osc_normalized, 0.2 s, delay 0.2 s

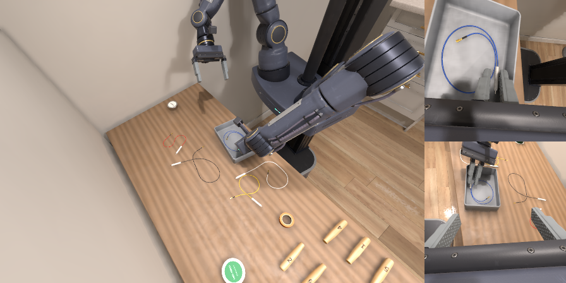R 420 -90 198, 21 77 -60, 95 -4 30, 110. L 396 133 28, -19 -58 -79, -96 -4 26, 13. Camera 675 501 701, -19 -53 -83, -89 45 -8

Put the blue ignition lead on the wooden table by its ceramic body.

[0.000, 0.000, 0.000, 0.000, 0.000, 0.000, -1.00, 0.007, 0.002, -0.006, 0.007, -0.125, -0.001, 0.76]
